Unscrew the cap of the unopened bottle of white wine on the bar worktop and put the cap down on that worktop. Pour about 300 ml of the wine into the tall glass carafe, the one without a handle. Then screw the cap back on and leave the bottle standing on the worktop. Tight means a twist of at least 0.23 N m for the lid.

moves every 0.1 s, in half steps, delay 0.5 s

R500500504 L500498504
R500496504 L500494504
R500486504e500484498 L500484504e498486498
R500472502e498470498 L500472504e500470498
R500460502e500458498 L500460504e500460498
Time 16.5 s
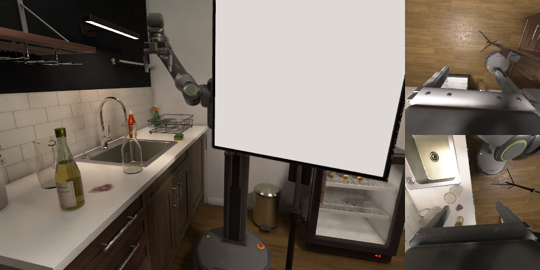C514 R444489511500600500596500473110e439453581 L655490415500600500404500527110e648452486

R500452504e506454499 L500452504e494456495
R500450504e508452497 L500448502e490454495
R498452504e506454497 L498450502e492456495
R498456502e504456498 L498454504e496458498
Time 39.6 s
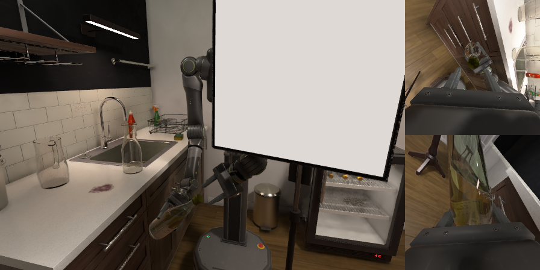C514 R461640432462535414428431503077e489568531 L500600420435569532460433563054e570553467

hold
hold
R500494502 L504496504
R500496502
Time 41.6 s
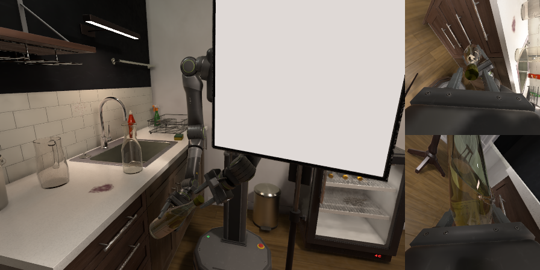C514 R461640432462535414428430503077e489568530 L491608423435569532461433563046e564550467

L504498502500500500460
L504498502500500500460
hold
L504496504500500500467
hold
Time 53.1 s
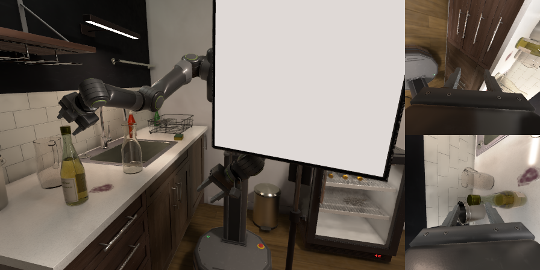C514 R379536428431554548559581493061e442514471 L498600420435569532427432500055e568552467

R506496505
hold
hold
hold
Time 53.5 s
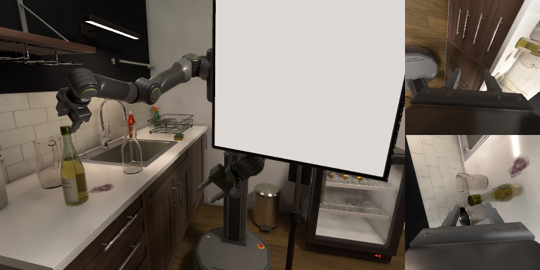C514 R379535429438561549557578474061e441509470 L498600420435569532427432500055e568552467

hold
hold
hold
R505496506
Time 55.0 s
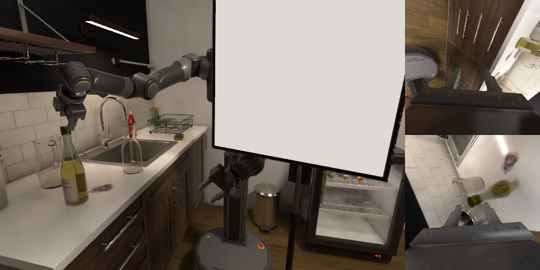C514 R378534429448570549550571451053e438503469 L498600420435569532427432500055e568552467

R505494510478530500500
R505492508478530500500
R503492508478530498500
R503492508480530498500
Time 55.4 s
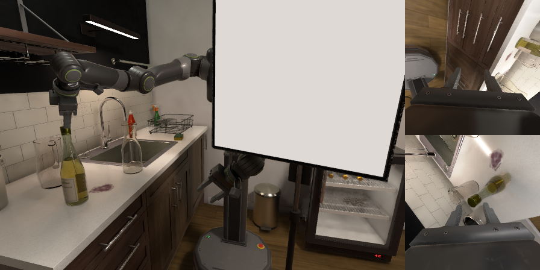C514 R378533429460579546537560429050e435496470 L498600420435569532427431500055e568552467

R503494510480530500500
R503496510480530500500
R499496510480532498500
R499494506480532498500
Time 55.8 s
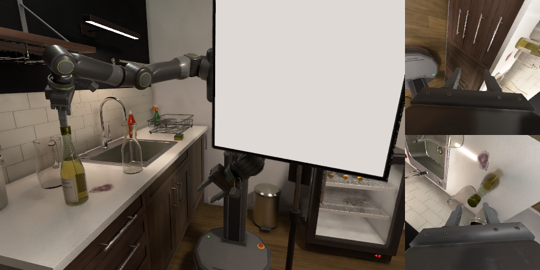C514 R377532430470587540519547414050e432493471 L498600420435569532427432500055e568552467

R501494506480532498500
R501498508480530498500
R499498508482532498500
R499498508482532498500
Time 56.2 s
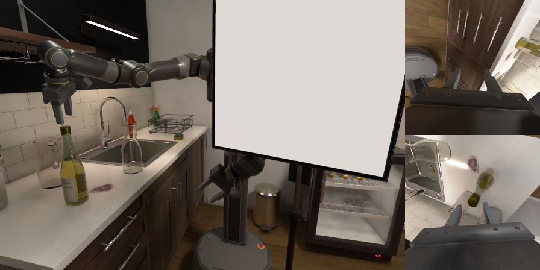C514 R376532430480592533497533406050e428491474 L498600420435569532427432500055e568552467

R499498508482532498500
R499500508482532496500
R499500506482534496500
R499502508484534497500
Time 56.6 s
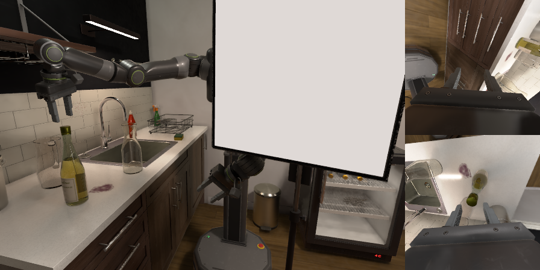C514 R375531430487596524478521405050e425491476 L498600420435569532427432500055e568552467

R501504510484532497500
R507506515486532497500
R511510517488530497500
R511510515490522499500
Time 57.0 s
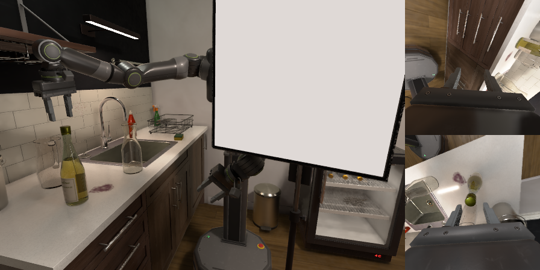C514 R373532431495599512452508413050e420494482 L498600420435569532427432500055e568552467

R511508511494514499500
R507502509498508498500
R506498505
hold
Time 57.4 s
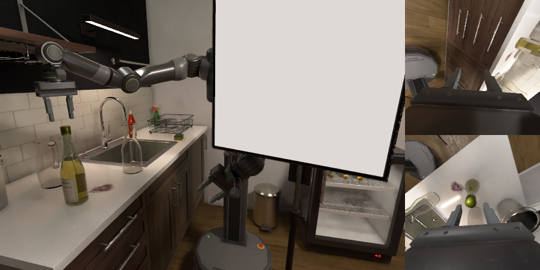C514 R373533433499600503432501427050e416500489 L498600420435569532427432500055e568552467

hold
hold
hold
R504502504498500502497
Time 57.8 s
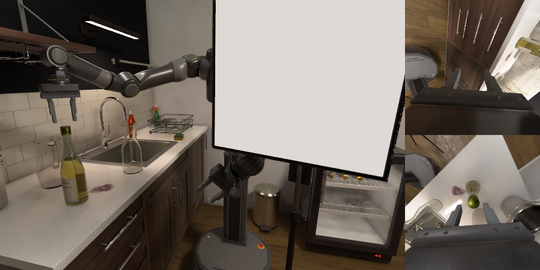C514 R374535434500600500427500432050e414503492 L498600420435569532427432500055e568552467

R502508502498500502495
R502518502
R502524500
R502528500
R502526500
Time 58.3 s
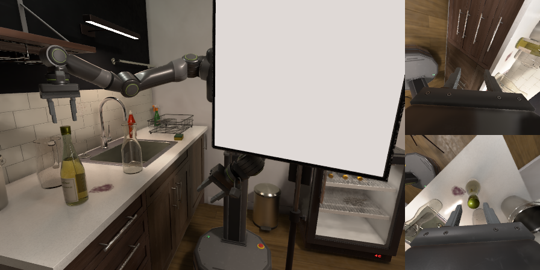C514 R374535434500600500427500431050e414503492 L498600420435569532427432500055e568552467

R504520502
R504512504
hold
hold
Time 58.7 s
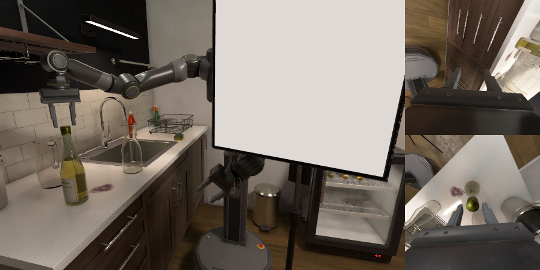C514 R373541434500600499427499431045e415505492 L498600420435569532427432500055e568552467

R506496503500500500460
R506496503500500500460
R506498503500500500460
R504498502500500500460
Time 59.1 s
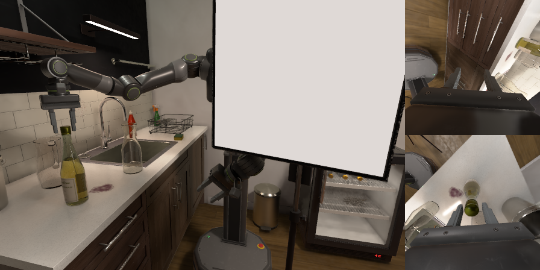C514 R373544434500600499427499431045e415507492 L498600420435569532427432500055e568552467

R504498504500500500490
R504498504500500500490
R504498504500500500490
hold
hold
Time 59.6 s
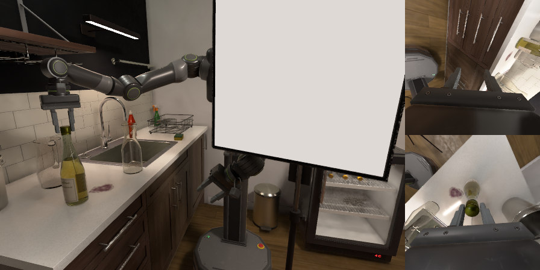C514 R373544433500600499427499431032e415506492 L498600420435569532427432500055e568552467

hold
hold
hold
hold
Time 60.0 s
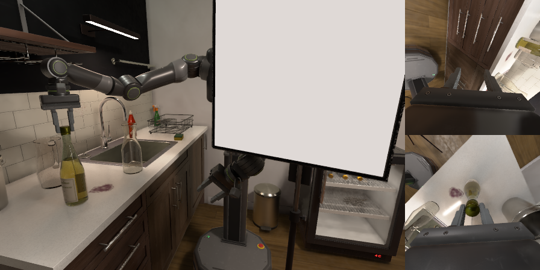C514 R373544433500600499427499431032e415506492 L498600420435569532427432500055e568552467

hold
R504498502500454502500
R504498502500410502500
R506498505500394500500
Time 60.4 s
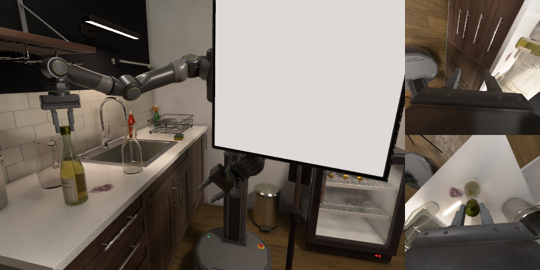C514 R373544433500600499427499431032e415506492 L498600420435569532427432500055e568552467

R506498505500392502500
R506498505500392502500
R504500502502392502500
R504500502502392502500
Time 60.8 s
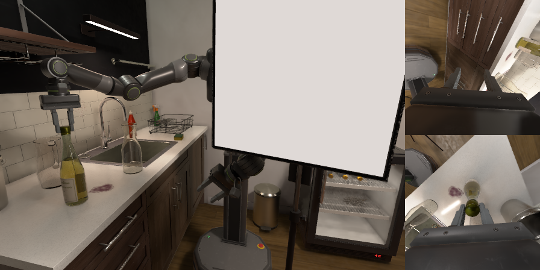C514 R373544433500600499445499416032e415506492 L498600420435569532427432500055e568552467

R504500502500392502500
R504500504500392502500
R504500504500390502500
R502500504500392504500
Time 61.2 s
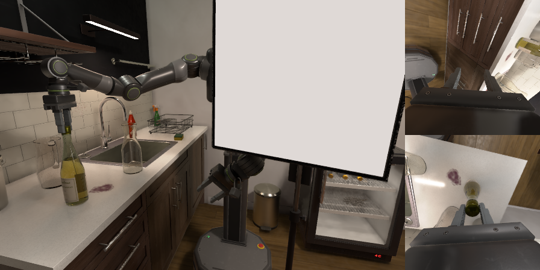C514 R373544434500600499523499403032e415506492 L498600420435569532427431500055e568552467

R502500504500392504500
R502502502500392502500
R502502502500392504500
R504502502498392504500
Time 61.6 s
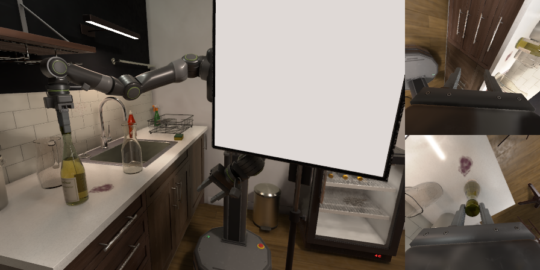C514 R373544433501600499587499450032e415506492 L498600420435569532427431500055e568552467

R504502502498392502500
R502502502500390502500
R502502502498390502500
R504502500498392502500
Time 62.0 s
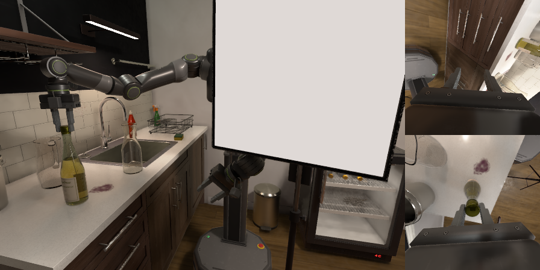C514 R373544434500600500596500529032e415506492 L498600420435569532427431500055e568552467

R504502500498392502500
R504502500498392502500
R504502500498398502500
R504502500498428500500
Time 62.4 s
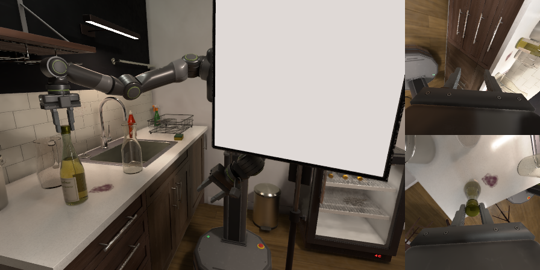C514 R373543434500600500544500590032e415506492 L498600420435569532427431500055e568552467

R504496502500464500500
R504486502500486500500
R504470502
R506452503
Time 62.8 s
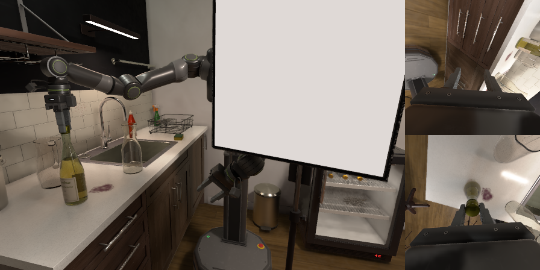C514 R373543434499600500465500594032e415506492 L498600420435569532427431500055e568552467

R508448505
R506466505
R504486502
hold
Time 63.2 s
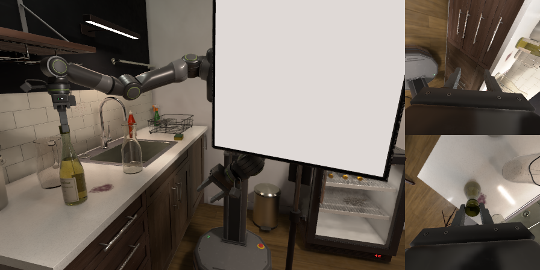C514 R373542434500600500442500581032e415505492 L498600420435569532427432500055e568552467

hold
hold
hold
R504494502494502503500
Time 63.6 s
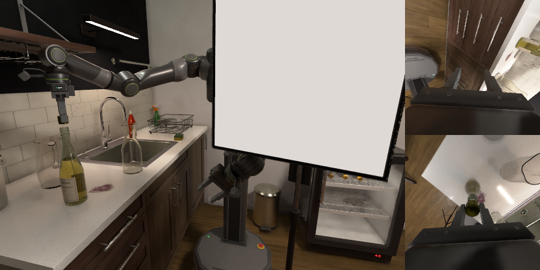C514 R373534434500600500442500582032e415501491 L498600420435569532427431500055e568552467

R502490502489502507500
R503486508483504509500
R506486521477508510500
R508496545479512510500
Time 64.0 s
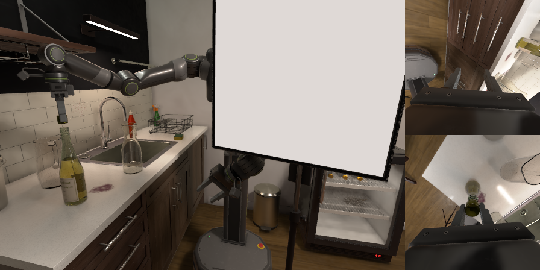C514 R373534433500600500442500582032e415501491 L498600420435569532427432500055e568552467

R510510569483514507500
R509530583492516503500
R503548587498516500500
R499562582502514496500
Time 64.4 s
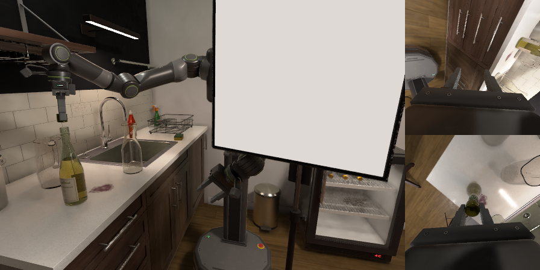C514 R373532434494599490444505583032e411507500 L498600420435569532427431500055e568552467

R495570576505514494500
R494574572505514494500
R494576572504514496500
R496576572506512497500
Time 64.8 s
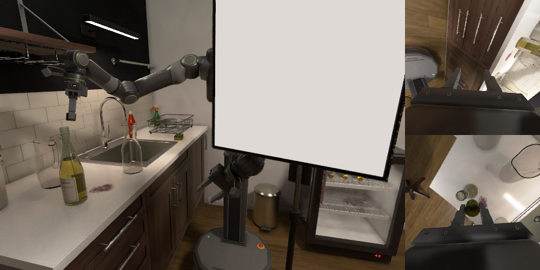C514 R374537449487597481453511588032e404514524 L498600420435569532427432500055e568552467

R496576572506512495500
R494578570505514494500
R494578570504514496500
R494578568504512496500
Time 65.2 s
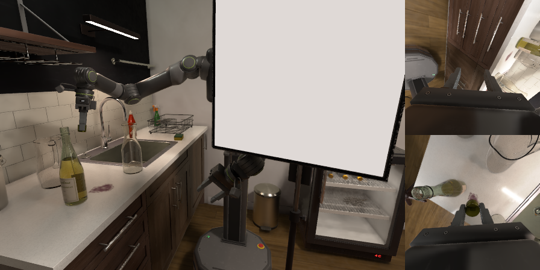C514 R372553465489598486463510593032e403516542 L498600420435569532427432500055e568551466

R494578568505512494500
R492578568505512494500
R492578566505512494500
R490580563504512496500
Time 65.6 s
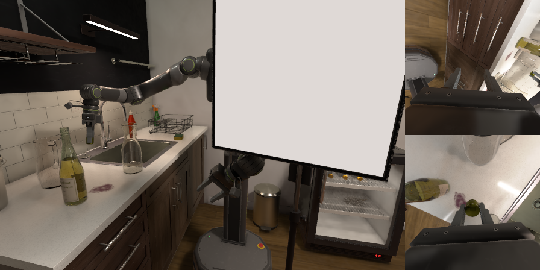C514 R370570480492599491473507596032e405519554 L498600420435569532427431500055e568552466

R487580559504512496500
R486576551504510496500
R487568539504508496500
R492552523
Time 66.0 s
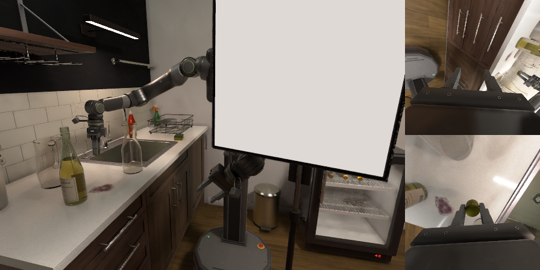C514 R368588495495600495482504598032e408524561 L498600420435569532427431500055e568551466

R497536510502502500500
R501522506
R502510502500500500518
hold
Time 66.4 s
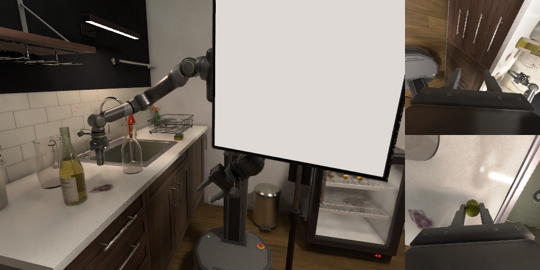C514 R364606506499600498491502600032e412531560 L498600420435569532427432500055e568551466

hold
hold
hold
hold
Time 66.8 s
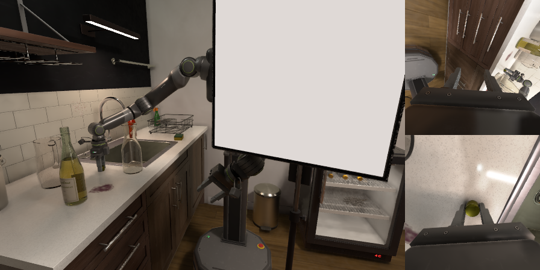C514 R363613508500600500492500600032e414533556 L498600420435569532427431500055e568551466

hold
hold
hold
R504494504
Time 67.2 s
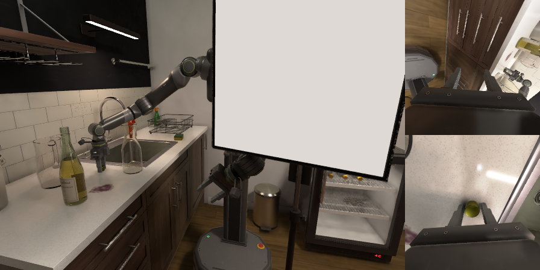C514 R363614508500600500492500600050e414534556 L498600420435569532427432500055e568551466

R504482502500500502509
R505458494498500504500
R508438483497496508518
R513426469499494514500
R518420453496492518509
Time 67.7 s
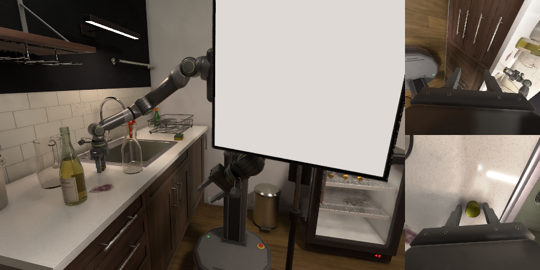C514 R363614509500600500492500600050e414533556 L498600420435569532427432500055e568551466

R523418442496488522500
R525418438496488526509
R528420436494488528500
R532422436491486529509
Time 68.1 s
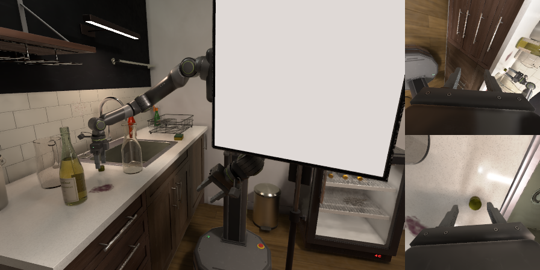C514 R364602505494600499490501599068e411528562 L498600420435569532427432500055e568551466

R537424439489486531500
R541428441489488531509
R543434444489488531500
R545442448489488531506
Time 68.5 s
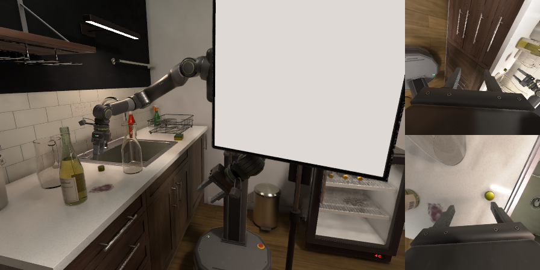C514 R369585491476597494481502598086e409524563 L498600420435569532427432500055e568551466

R546454452487490533500
R548468456485490533500
R546486456485492533500
R538502451485496533500
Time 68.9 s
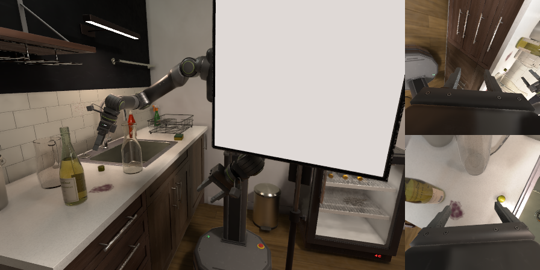C514 R378569478455587483471504596104e411528560 L498600420435569532427432500055e568551466

R523522440487498533500
R510540431491500531500
R494552427493502530500
R482560428496502526500
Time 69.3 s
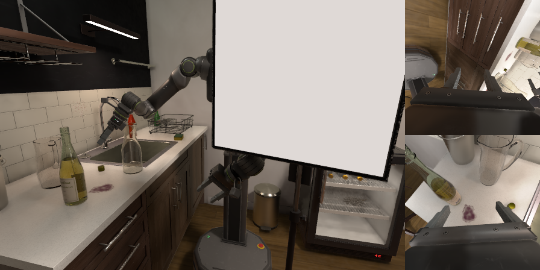C514 R388562467437571470463505593110e422544554 L498600420435569532427432500055e568551466

R474560433496502520500
R469554441497500516500
R471538459499500512500
R480524476
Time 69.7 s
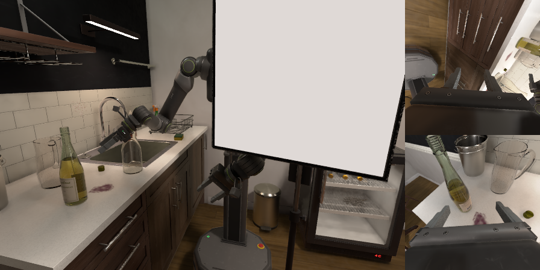C514 R390570452422553466462504592110e444560541 L498600420435569532427431500055e568551466

R491510491500500502500
R498502500
hold
hold
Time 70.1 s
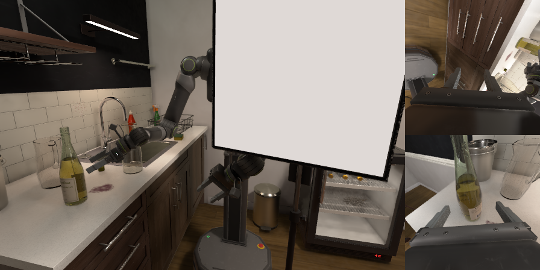C514 R384582439416542466462500593110e450562529 L498600420435569532427432500055e568551467

hold
hold
R500496500
R498498500
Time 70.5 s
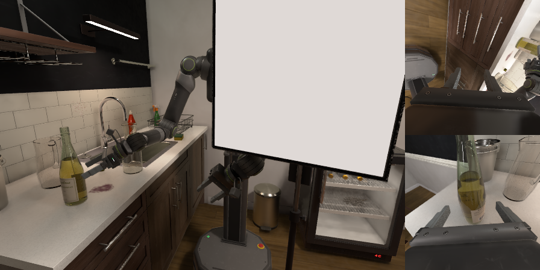C514 R383583438416542466462500593110e450561527 L498600420435569532427431500055e568552467

R500498500
hold
hold
R496500498
R486506495500500502494
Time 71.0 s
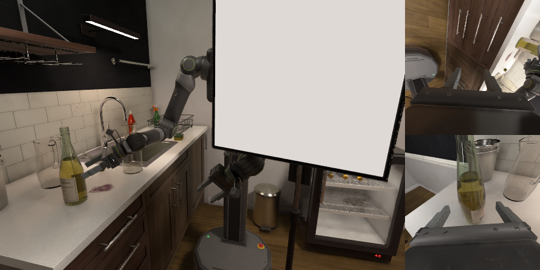C514 R382584437416542466462500593110e449561527 L498600420435569532427432500055e568551467

R471512489
R459518486500500500492
R455518484
R457518484
R469512487
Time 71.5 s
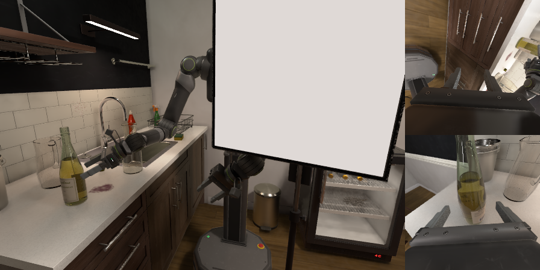C514 R381584437416542466462500593110e449560526 L498600420435569532427431500055e568551467

R483506492
R494502499
hold
R504496502
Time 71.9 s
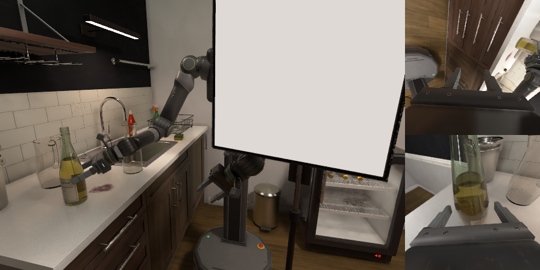C514 R371588433416541466462500593102e444556519 L498600420435569532427432500055e568551467

R504496502500500500460
R504496500500500500460
R502498500500500500460
hold
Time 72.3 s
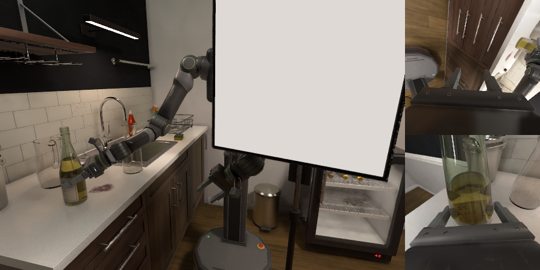C514 R367590431416541466462500593102e442555517 L498600420435569532427432500055e568552467

R504496502
R504496504500500500460
R504496502500500500460
R502496502500500500490
R502496502500500500490
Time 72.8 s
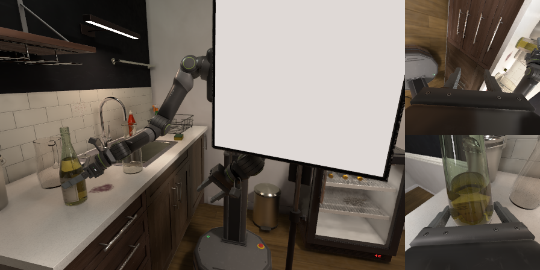C514 R367591431416541466462500593097e442555517 L498600420435569532427432500055e568552467

R504488502500500500490
R504478502
R502460500
R502442498498500502500
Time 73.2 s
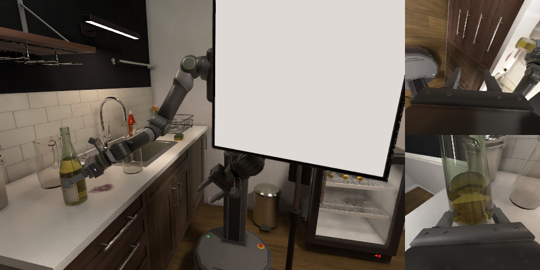C514 R368590431416541466462500593077e442555517 L498600420435569532427432500055e568552467

R508442503
R508458505
R506476503
hold
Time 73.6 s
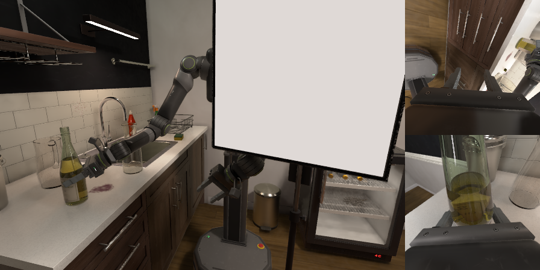C514 R368590432416542466463500593077e442555518 L498601419435569532427432500055e568552467

hold
hold
hold
hold
